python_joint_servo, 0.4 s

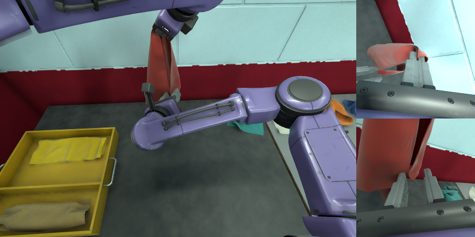R joints 99 10 76 109 -27 139 26, 540 -4 248, 92 -29 -27, -12 -85 50, 32. L joints 150 -3 55 75 -44 -95 -25, 579 14 447, 67 33 -66, 72 -51 48, 2. Torso joints 732. Base. Head -3 52. Camera 126 -4 641, 62 -3 -78, -5 -100 0
right.servo_j([1.726, 0.178, 1.327, 1.897, -0.465, 2.430, 0.462])
right.gripper.move(0.032)
left.servo_j([2.611, -0.045, 0.961, 1.309, -0.759, -1.650, -0.439])
left.gripper.move(0.002)
torso.move(0.732)
base.move(0.000, 0.000, 0.000)
head.move(-0.051, 0.900)

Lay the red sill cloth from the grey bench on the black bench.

right.servo_j([1.681, 0.208, 1.347, 1.869, -0.480, 2.369, 0.465])
left.servo_j([2.612, -0.045, 0.961, 1.308, -0.758, -1.652, -0.440])
left.gripper.move(0.003)
head.move(-0.052, 0.900)
